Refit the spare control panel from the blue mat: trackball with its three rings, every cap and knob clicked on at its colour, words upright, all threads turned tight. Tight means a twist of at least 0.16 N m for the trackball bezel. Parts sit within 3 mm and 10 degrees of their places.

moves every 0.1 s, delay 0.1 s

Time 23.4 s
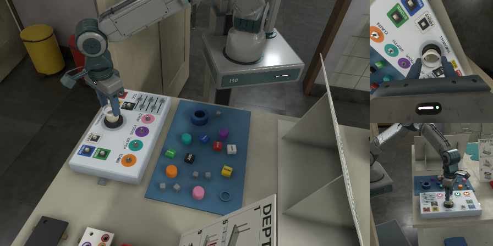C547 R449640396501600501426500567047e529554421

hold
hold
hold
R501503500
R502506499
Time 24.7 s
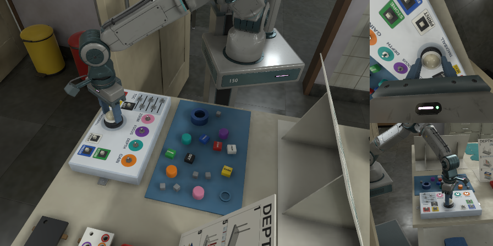C547 R449647396501600500426500567047e527556420

hold
hold
hold
R500500500500500500513
hold
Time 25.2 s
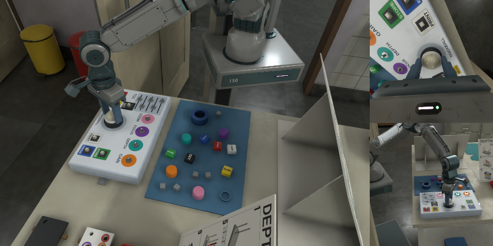C547 R449648396501600500426500567047e527556420

hold
hold
R501496500
R502489500500499500500
R508479501500497500500e511489503
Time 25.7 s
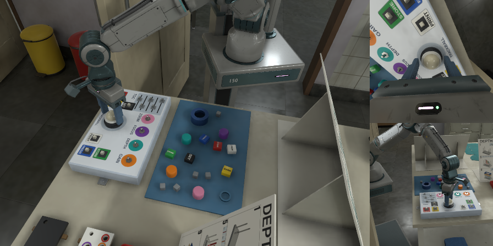C547 R449647396501600500426500567060e527556420

R518470503500494500500
R532469505500491500511
R544476508500488500500
R553487509501485500500
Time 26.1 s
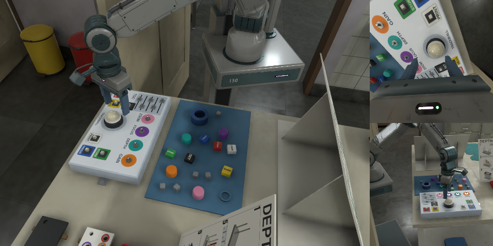C547 R456637397500600500421500561071e535548423

R556496509501484500500
R556503509500485500500e535475520
R555508509500485499500
R555512508501485499500
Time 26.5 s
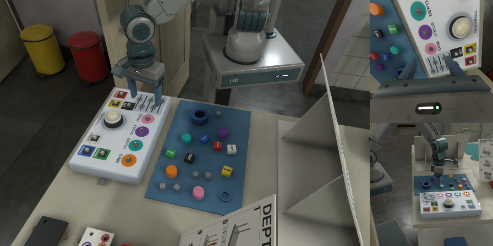C547 R479634401500600500410500543071e550535432

R555515508501485500500
R553519509500485500500
R552523509500485499500
R544524507500486499500
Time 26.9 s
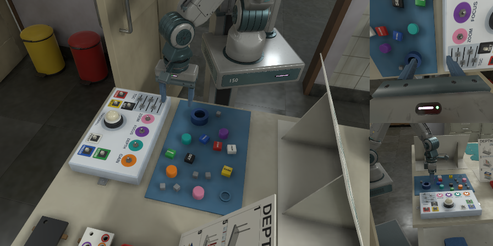C547 R501641404500600500402500522071e560528441

R534524505500488500500
R522520503500491500500
R511514502500494500500e503504494
R503508500
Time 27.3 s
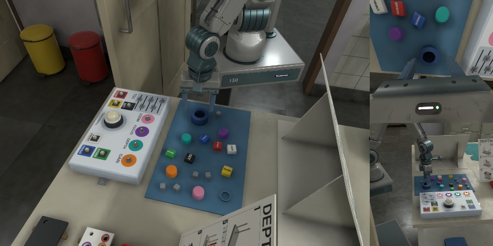C547 R516650407500600500400500505071e563527442

hold
hold
R500500500
hold
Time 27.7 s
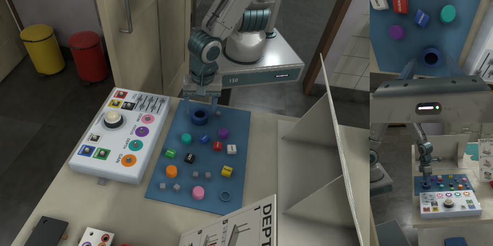C547 R517652407500600500400500502071e564528441

R500502500
R500506501501500500500
R500511501
R500515500
R500515500
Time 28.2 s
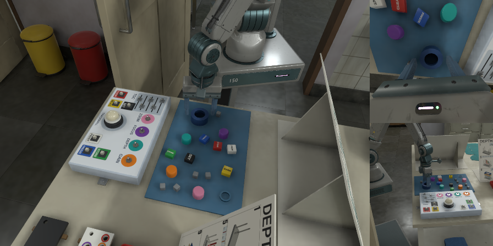C547 R517654407500600501400500502071e563529439

R500511500
R501505500
R500501500
hold
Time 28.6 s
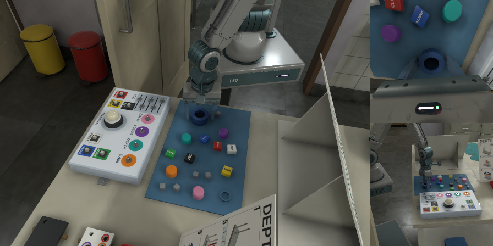C547 R517659407500600501400500502071e562531436

R500500500500500500460
R500500500500500500460
R500500500500500500460
R500500500500500500490
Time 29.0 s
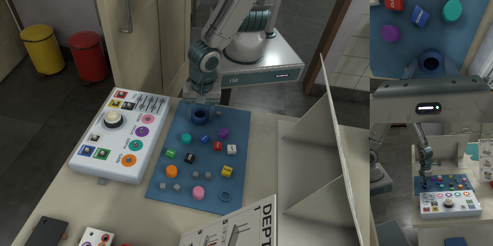C547 R517659407500600501400500502058e562531436

R500500500500500500490
R500500500500500500490
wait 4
R496494499500499500500
R491487499500496500500
R480480497500488500500
R469477495500480500500
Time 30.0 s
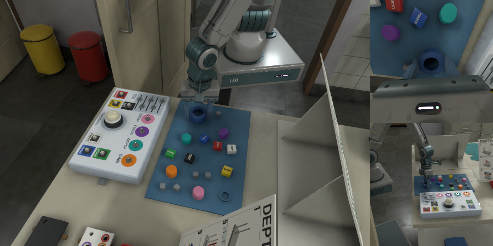C547 R514656407500600501400500498058e561530437

R459477493500470500500
R454478493500462500500
R452479493500458500500e472503501
R451481493500458500500e472506499
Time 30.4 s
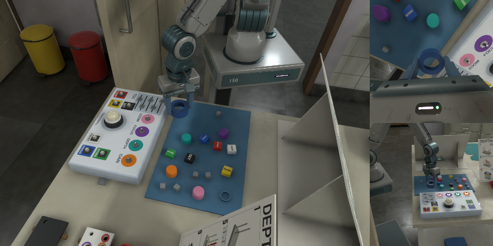C547 R497646404501600501411501454058e553529440

R451484492500458500500e470508498
R450485492500458500500e468510498
R449486492499458500500e467512498
R449489492499458500500e465514498
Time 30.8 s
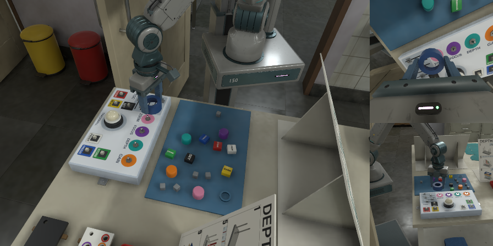C547 R477640401501600502452502412058e541532439

R449492492500458500500
R450495492500459501500
R457500493499464500500
R468505495499471500500
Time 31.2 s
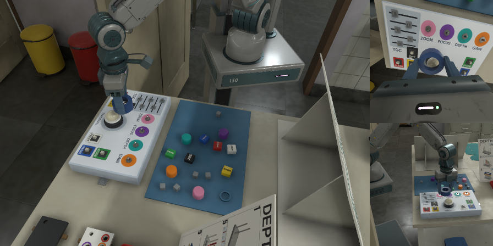C547 R456637397500600502509502400058e525539438

R481507498499480500500e480510504
R492507499500489501500e488505505
R498504500500496501500
hold
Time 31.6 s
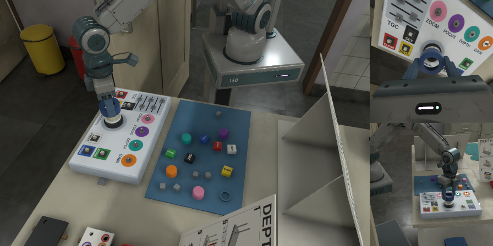C547 R449639397500600501533501406058e516544439

hold
hold
R501503500
R501507499e495502502
R501510499e493503503
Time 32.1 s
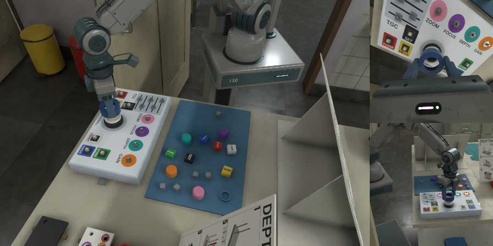C547 R449640396500600501533501406058e516544439

R500510500e493503503
R500510500e494502502
R500509500e494502503
R500507501e494502503
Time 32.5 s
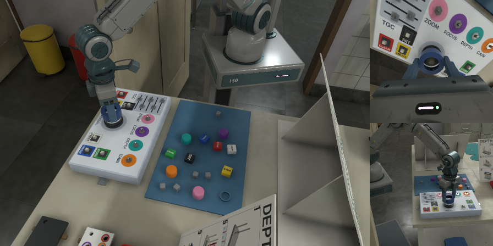C547 R450644396500600501534501406058e513545440

R500506500e495502503
R500504500
R500504500
hold
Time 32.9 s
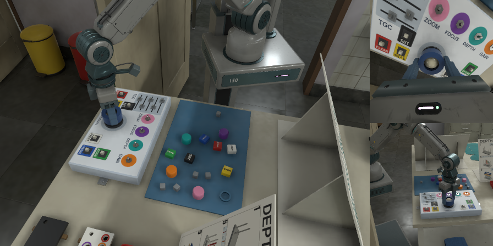C547 R450647396500600501533501406058e512546441

hold
R500501500500522500505
R500501500500544500500
R500501500500555499500
